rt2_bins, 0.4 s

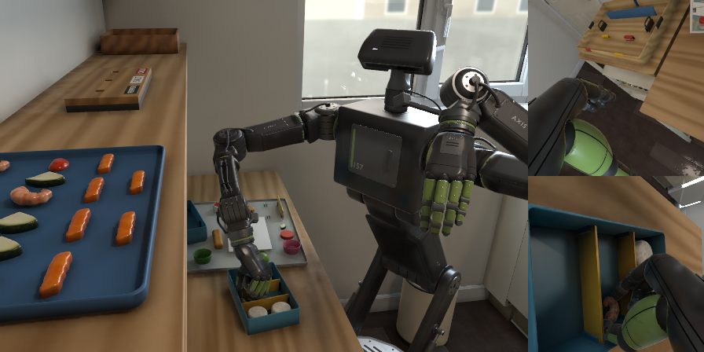R 510 -35 24, 39 -5 -92, -37 90 -21, 15, tips 15 27 124, 15 70 126, 7 44 70, -10 41 62, -22 40 56. L 376 335 374, -1 1 -100, -90 -43 0, 96, tips 15 12 123, 21 -106 124, 4 -106 125, -13 -107 122, -28 -104 102. Base. Camera 1046 678 740, -59 -71 -40, -77 64 0

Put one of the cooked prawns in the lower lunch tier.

0 128 128 130 128 128 128 197 128 126 128 128 129 128 128 128 128 128 128 128 128 128 128 128 128 128 128 128 128 0 128 128 128 128 128 128 128 128 128 128 128 128 128 128 128 128 128 128
